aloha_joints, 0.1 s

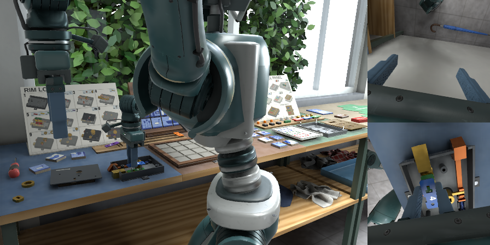R joints 68 54 -92 126 -112 82 29, 333 -188 48, 0 0 -100, 70 -71 0, 25. L joints 18 128 4 137 133 -79 78, 252 299 319, -1 -1 -100, -64 76 0, 110. Torso joints 406. Base. Camera -84 737 452, 24 -94 -25, -97 -25 2
[0.309, 2.237, 0.068, 2.392, 2.320, -1.384, 1.360, 1.00, 1.186, 0.936, -1.605, 2.200, -1.961, 1.435, 0.514, 0.23, 0.406, 0.000, 0.000, 0.000]

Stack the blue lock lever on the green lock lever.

[0.309, 2.237, 0.068, 2.392, 2.320, -1.384, 1.360, 1.00, 1.171, 0.932, -1.613, 2.188, -1.980, 1.422, 0.511, 0.00, 0.406, 0.000, 0.000, 0.000]
